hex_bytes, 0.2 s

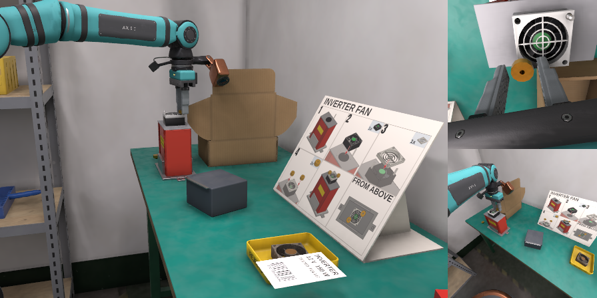R -128 205 1289, 0 100 0, -41 0 91, 34. Camera 411, 0 25 97, 100 0 0

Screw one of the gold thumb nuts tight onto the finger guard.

806803804800800800D2C
